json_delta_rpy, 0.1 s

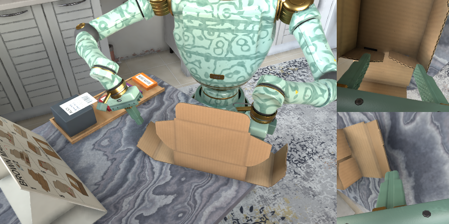R 504 -212 73, 2 45 -89, -4 -89 -45, 0. L 537 160 77, -1 -11 -99, -100 7 1, 72. Base. Camera 1196 124 752, -72 -24 -65, -28 96 -5

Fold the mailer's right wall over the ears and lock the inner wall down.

{"right": {"position": {"x": 10.3, "y": -0.6, "z": -14.6}, "rotation": {"roll": 0.5, "pitch": 0.0, "yaw": 0.2}}}
